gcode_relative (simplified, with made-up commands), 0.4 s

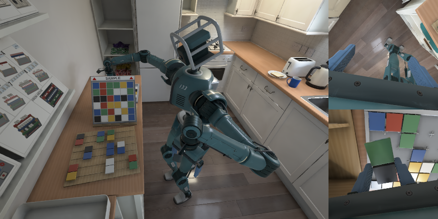R 450 -580 154, -2 -1 -100, -3 -100 1, 46. L 271 401 296, 0 0 -100, 34 -94 0, 110. Base. Camera 514 714 876, -32 -72 -62, -93 37 4

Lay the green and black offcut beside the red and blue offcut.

T1 G91 G1 X3.7 Y14.3 Z-75.8 A0.1 B-0.1 C-12.0 S38.1
